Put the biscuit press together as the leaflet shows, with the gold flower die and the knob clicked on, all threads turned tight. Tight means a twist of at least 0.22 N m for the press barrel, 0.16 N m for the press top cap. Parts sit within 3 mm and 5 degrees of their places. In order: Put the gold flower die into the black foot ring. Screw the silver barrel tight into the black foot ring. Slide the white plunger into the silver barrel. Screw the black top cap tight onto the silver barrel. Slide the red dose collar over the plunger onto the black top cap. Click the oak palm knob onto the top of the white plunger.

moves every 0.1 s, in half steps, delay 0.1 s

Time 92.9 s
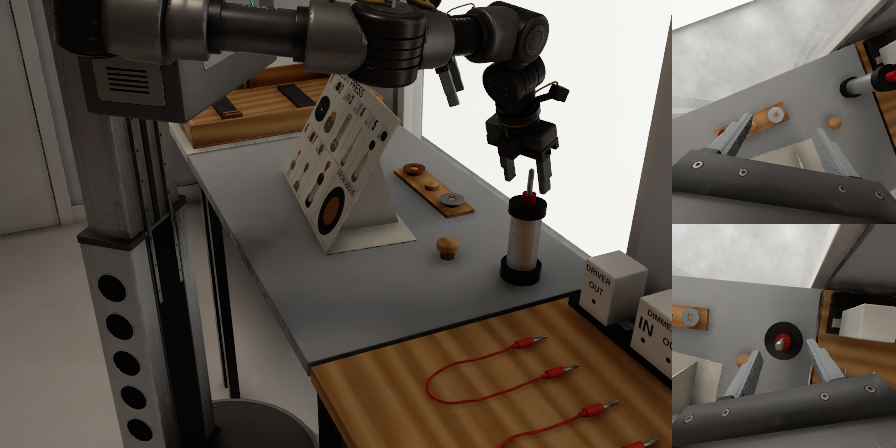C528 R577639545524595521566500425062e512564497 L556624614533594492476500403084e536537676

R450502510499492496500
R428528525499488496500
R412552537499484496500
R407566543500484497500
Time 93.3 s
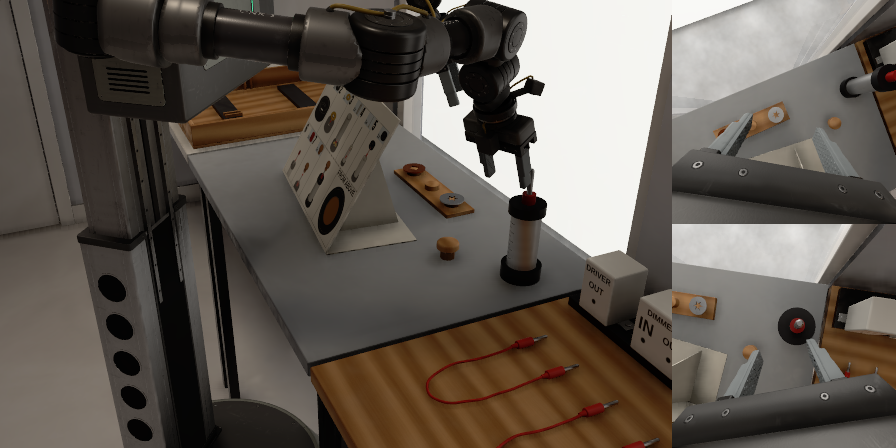C528 R569638547526594521569497428062e511566488 L556624614533594492476500403084e536537676

R412582547502486499500
R419592549506486501500
R434598545506488501500
R451594538507488502500
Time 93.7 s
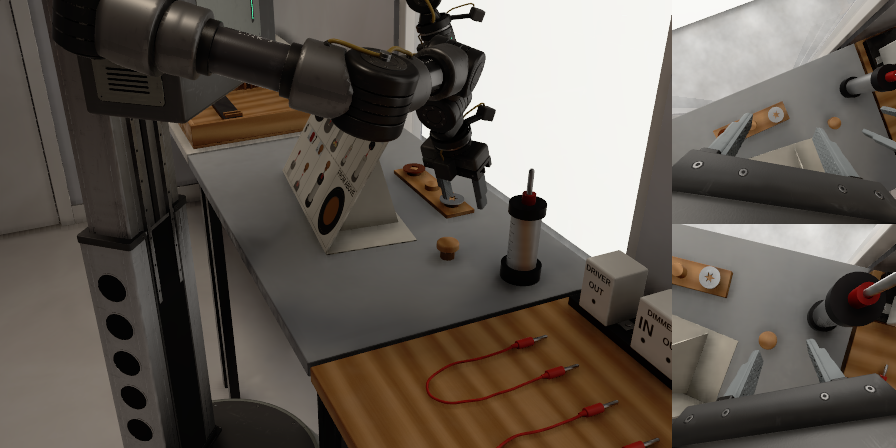C528 R551655556524594525576497436062e508578485 L556624614533594492476500403084e536537676

R467582530
R482566519504494502500
R494542512
R498520504
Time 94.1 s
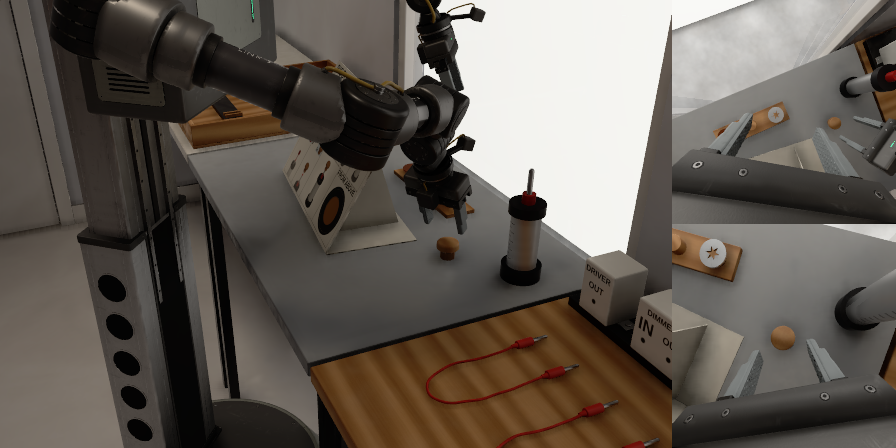C528 R546668561522593529579500439062e504589488 L556624614533594492476500403084e536537676

hold
R500500500
hold
hold
R505520506
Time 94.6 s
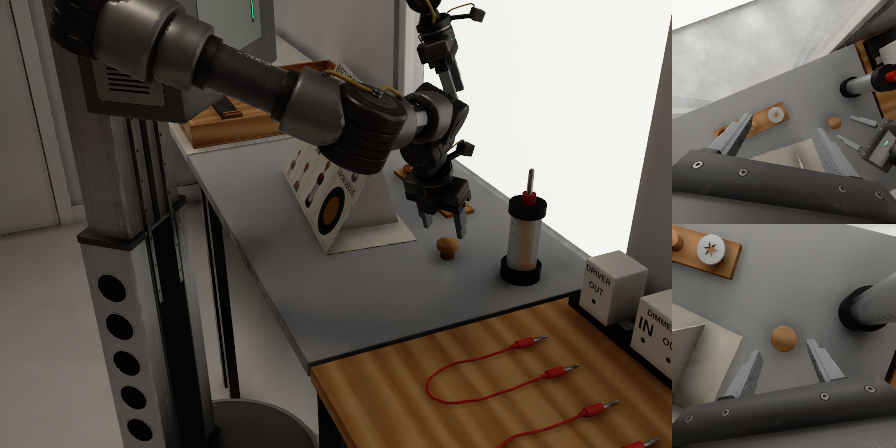C528 R545671562522593529580500440062e504590488 L556624614533594492476500403084e536537676

R510542513
R511556517
R512554516
R511546514
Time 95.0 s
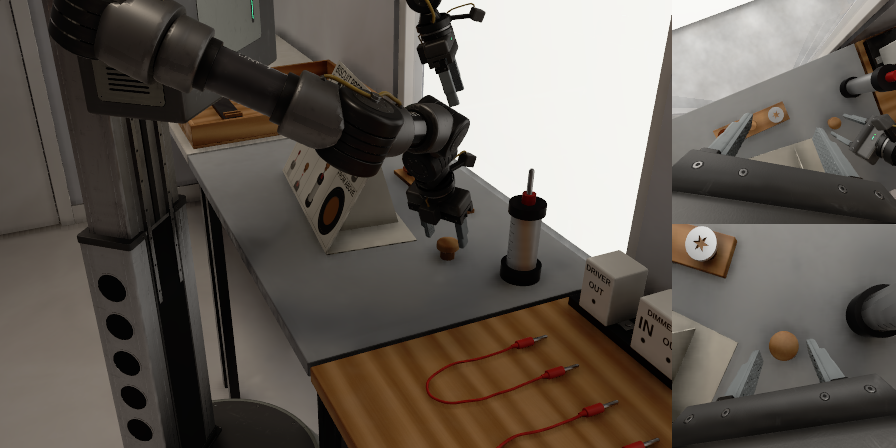C528 R547679564522593529580501440062e503593492 L556624614533594492476500403084e536537676

R508534511
R505520506
hold
R500500500
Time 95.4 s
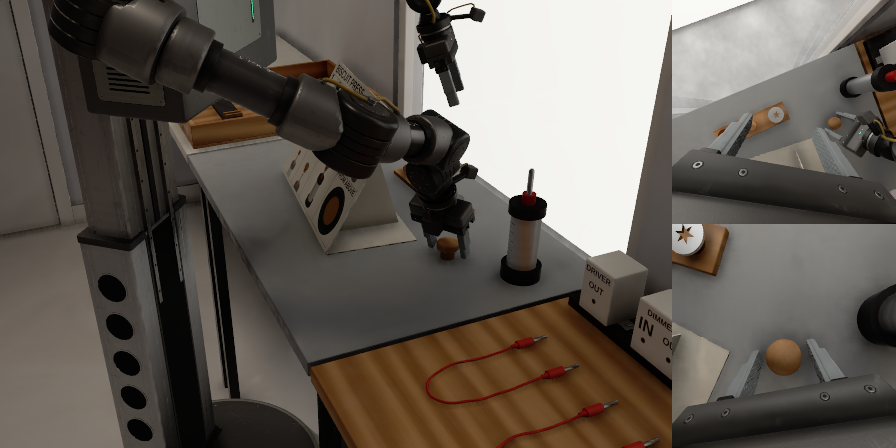C528 R549685566522593529580500440062e502596498 L556624614533594492476500403084e536537676

hold
hold
R500500500499500498460
R500500500499500498460
R498500501500500500460
